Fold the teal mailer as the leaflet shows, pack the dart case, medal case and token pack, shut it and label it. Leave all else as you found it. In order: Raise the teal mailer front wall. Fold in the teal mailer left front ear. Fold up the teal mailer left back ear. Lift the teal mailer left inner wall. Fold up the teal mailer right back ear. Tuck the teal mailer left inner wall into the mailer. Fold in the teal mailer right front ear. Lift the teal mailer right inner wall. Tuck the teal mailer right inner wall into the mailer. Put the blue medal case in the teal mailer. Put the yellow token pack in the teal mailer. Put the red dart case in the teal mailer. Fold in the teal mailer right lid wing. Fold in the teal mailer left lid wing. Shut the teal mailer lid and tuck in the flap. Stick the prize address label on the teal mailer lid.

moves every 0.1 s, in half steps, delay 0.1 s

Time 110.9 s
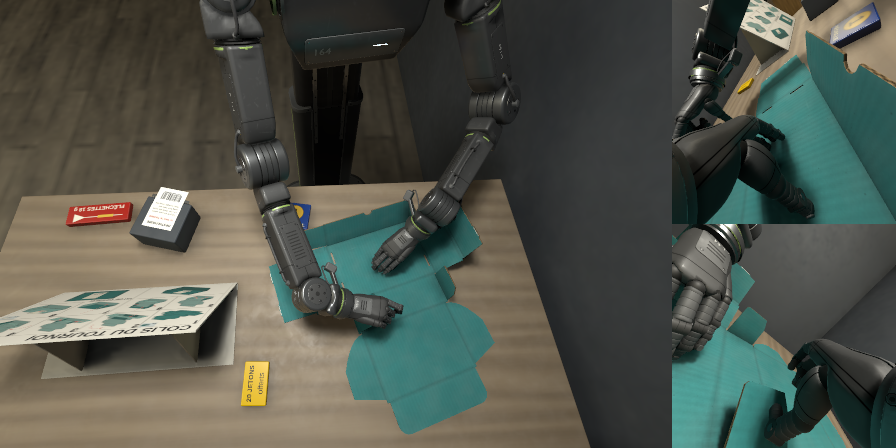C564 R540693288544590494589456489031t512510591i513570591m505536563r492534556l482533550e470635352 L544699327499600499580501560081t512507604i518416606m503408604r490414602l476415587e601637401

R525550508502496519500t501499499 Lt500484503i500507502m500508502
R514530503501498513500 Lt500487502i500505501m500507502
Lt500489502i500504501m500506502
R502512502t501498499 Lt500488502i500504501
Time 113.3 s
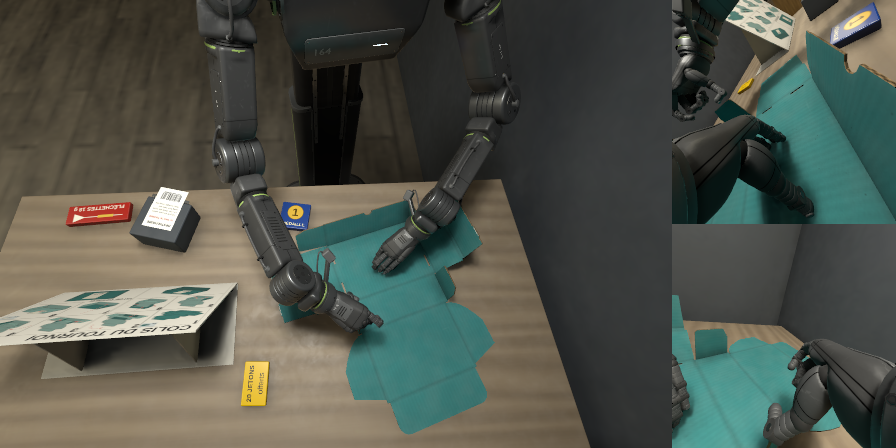C564 R526678287551584520565478427031t513509591i513570591m505536563r492534556l482533550e454641359 L544699327499600499580502560081t512507604i518418606m503409604r490414602l476415587e601637401

R487504501532532495500 Lt500484503i500505501m500507502
R485504501532534495500
R485504501532534495500
R485504503531534497500
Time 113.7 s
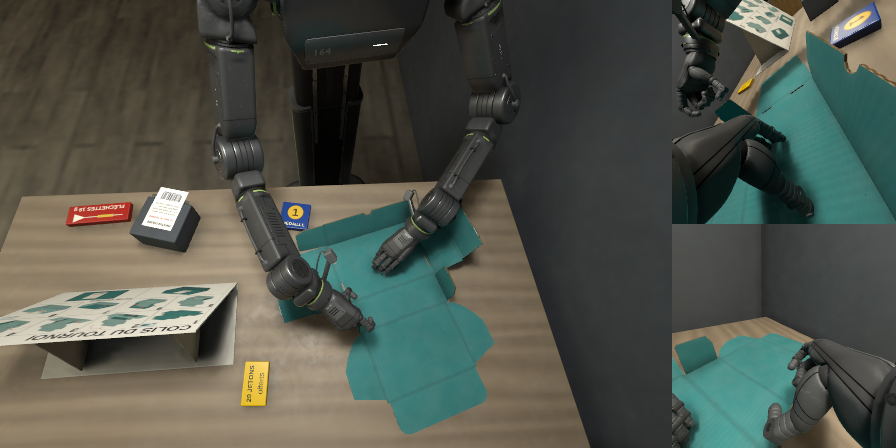C564 R523679288558577526547494412031t513509591i513570591m505536563r492534556l482533550e453642362 L544699327499600498580502560081t512507604i518418606m503409604r490414602l476415587e601637401

R487502503532534495500 Lt500481503i500506501m500508502
R487504503532534495500 Lt501480503
R489502502526528496500
hold
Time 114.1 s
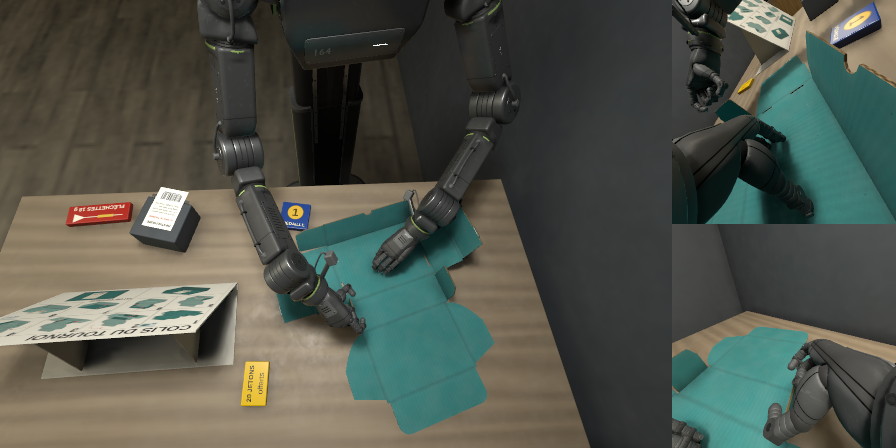C564 R521679288565571527531508405031t513509591i513570591m505536563r492534556l482533550e453644365 L544699327499600499580501560081t512507604i518418606m503409604r490414602l476415587e601637401

R498502500
Lt500482503
Lt500483503i500505501m500507502
Lt500484503
Rt500499501i500502501
Rt501492507i500511504m500504511r500499504l500500501
